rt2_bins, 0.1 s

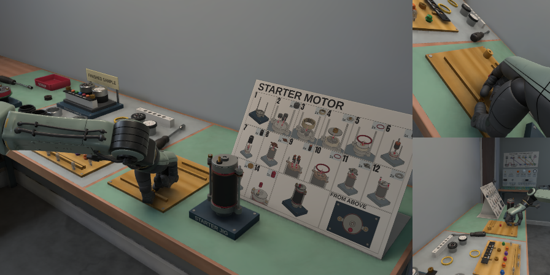R 536 184 7, 1 10 -100, 18 98 10, 5, tips 22 39 129, 24 74 131, 8 52 89, -13 48 80. Base. Camera 764 -689 580, -10 90 -42, 99 11 -1

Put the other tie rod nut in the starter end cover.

0 128 128 128 128 128 128 253 127 131 128 128 125 128 128 128 128 128 128 128 128 128 128
